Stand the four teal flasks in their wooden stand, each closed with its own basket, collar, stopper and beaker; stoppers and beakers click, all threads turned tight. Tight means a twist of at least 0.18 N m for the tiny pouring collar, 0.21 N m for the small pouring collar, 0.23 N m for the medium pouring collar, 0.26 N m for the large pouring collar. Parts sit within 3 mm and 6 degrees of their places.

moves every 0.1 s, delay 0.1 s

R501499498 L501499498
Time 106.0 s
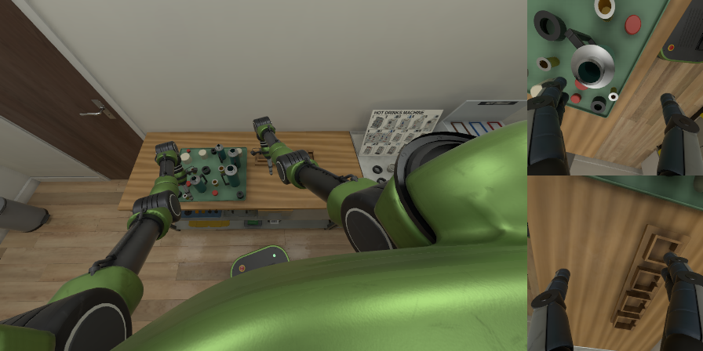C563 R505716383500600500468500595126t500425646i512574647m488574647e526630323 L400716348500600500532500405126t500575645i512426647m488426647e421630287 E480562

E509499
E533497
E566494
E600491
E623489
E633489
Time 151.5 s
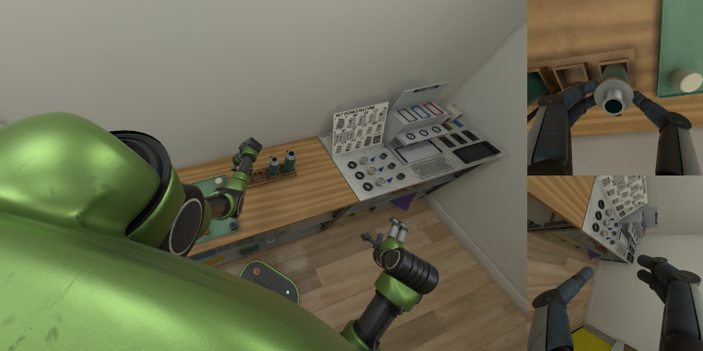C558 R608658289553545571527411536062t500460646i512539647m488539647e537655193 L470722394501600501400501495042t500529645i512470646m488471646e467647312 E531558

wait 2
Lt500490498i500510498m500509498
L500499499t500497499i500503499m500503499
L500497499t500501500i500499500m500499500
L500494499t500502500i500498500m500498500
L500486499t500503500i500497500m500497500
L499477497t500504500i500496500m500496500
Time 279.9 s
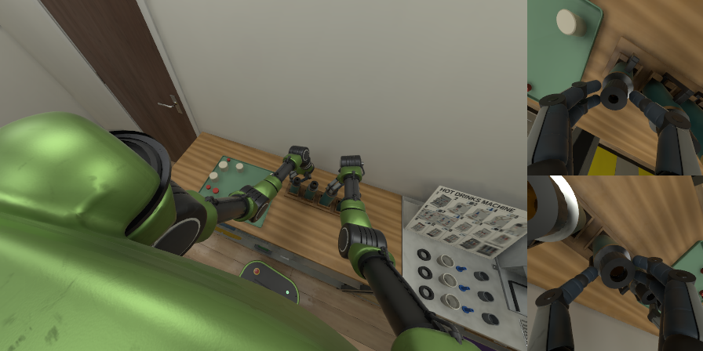C558 R594709356479597488416476451049t500466645i512532646m488533646e568634272 L549717376483598499598517505039t500529645i512472646m488473646e488644308 E531558

R500499499500500500500
hold
hold
R499499498t500503500i500496500m500496500 Lt500497500i500504500m500504500
Rt500504500m500495500 Li500505500
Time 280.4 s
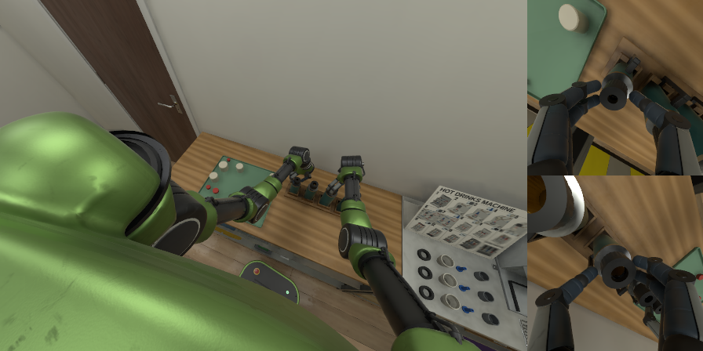C558 R594709357479597488417476450049t500467645i512532646m488532646e568634272 L549717376483599499598517507038t500528645i512473646m488473646e488644308 E531558

Ri500496500 Lt500496500m500504500
R499499498t500504500i500496500m500495500 Lt500496500i500505500m500504500
Rt500500501i500500501m500500501 L499499499m500504500
Rt500505499i500496499m500496499 Lt500501500i500499500m500499500
Rt500513496i500490497m500490497 Lt500493498i500505498m500505498
Rt500521493i500483495m500483495 Lt500485495i500511496m500511496
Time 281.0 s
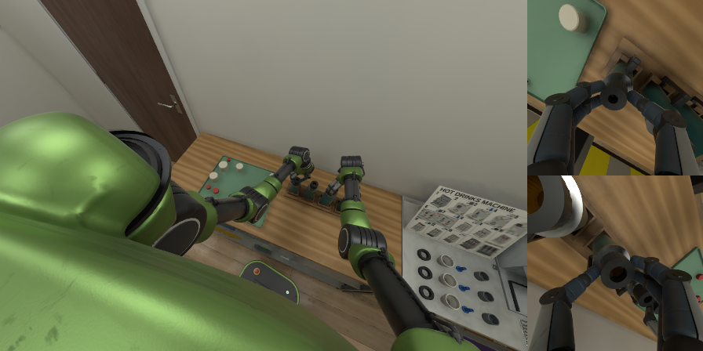C558 R593709356479597488417476450040t500471645i512528646m488528647e568635272 L548717376483599499598517507031t500525645i512478647m488477646e488644308 E531558

Ri500485496 Lt500479492i500516495m500516495
R499499499t500520494i500483496m500484496 Lt500481493
R499499499500501500500 L499499498500502500500i500515495m500516495
R499499498500509500500 L499499498500510500500
R500500497500521500500m500484496 L500500498500521500500
R500500497500539500500 L499500497500539500500
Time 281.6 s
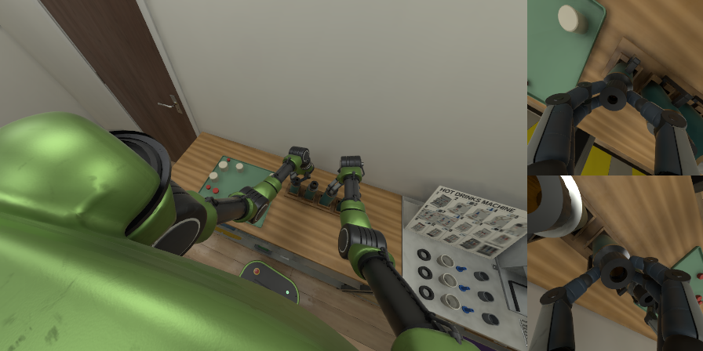C558 R593709356479597489414476455036t500473644i512527646m488527646e568634272 L548717376483599500599517500026t500522644i512480646m488479646e488644308 E531558

R500500496500555500500 L499500497500554500500
R500500496500564500500 L498500497500564500500
R500500495500568500500 L498500497500567500500
R499500496499568500500 L498500497500568500500
R499500496499568500500 L498500498499569501500
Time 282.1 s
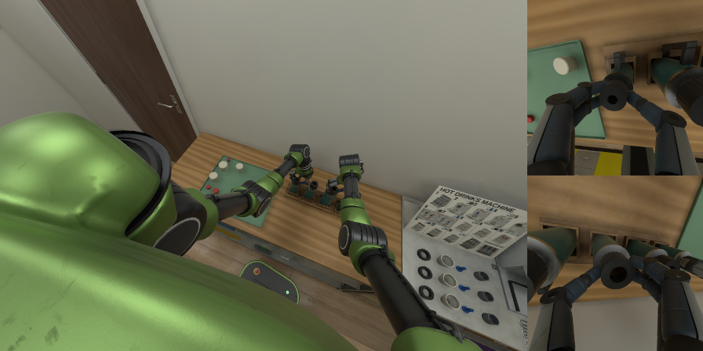C558 R593709356477597507406475525036t500473644i512527646m488527646e568632274 L548717376487598513573518434026t500522644i512480646m488479646e490640313 E531558

R498501497499568500500 L498500498499569501500
R498501497500568500500 L498500499499569501500
R498500497500568500500 L497500499500568500500
R498500498500569501500 L497500499500568500500
R498500499500569501500 L498500499500568501500
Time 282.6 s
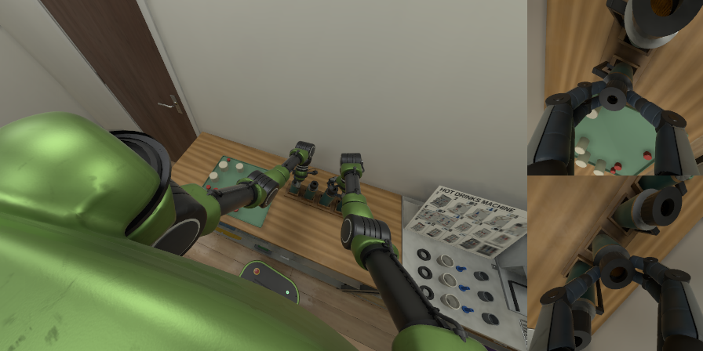C558 R593709356494597524474476593036t500473644i512527646m488527646e569629278 L548718376504598517480518404026t500522644i512480646m488479646e497634318 E531558

R497501499500569501500 L498500500500568501500
R497501500500568501500 L499500500500569501500
R498501500501568501500 L499500501500569500500
R499501501501569500500 L499500501501569500500
R499501501501569500500 L500500501501569500500
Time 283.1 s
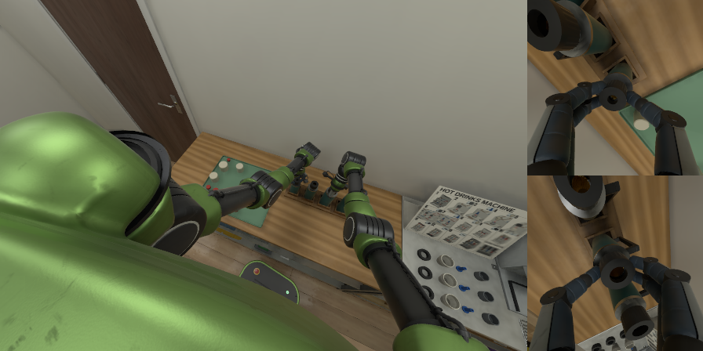C558 R592709356519597515573476563036t500473644i512527646m488527646e571629277 L548718376518598503404518477026t500522644i512480646m488479646e499635315 E531558

R500501502501569500500 L500500501501569500500
R500501502501569500500 L501500501501569500500
R501501502501569500500 L501500501501568500500
R501501502502567500500 L502500500501567500500
R502501501502559499500t500518494 L502500500501559499500
